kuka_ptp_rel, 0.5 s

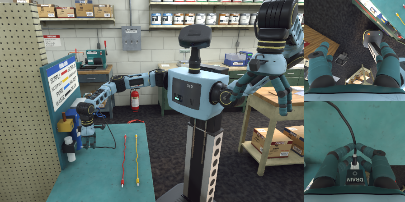R joints 83 41 -94 71 88 -80 -25, 568 -271 114, 0 0 -100, 57 82 0, 0, tips 18 -6 132, 19 10 131, -19 12 130, -19 -11 130. L joints 8 140 4 79 -42 109 -94, 349 450 529, 0 0 -100, 0 -100 0, 112, tips 19 66 131, 19 -66 131, -19 -66 131, -19 66 131. Torso joints 731. Base. Camera 896 636 724, -61 -71 -36, -76 65 0

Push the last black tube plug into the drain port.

R: PTP_REL {A1 -0.30, A2 -2.80, A3 1.03, A4 -7.74, A5 1.12, A6 -0.32, A7 -5.63}
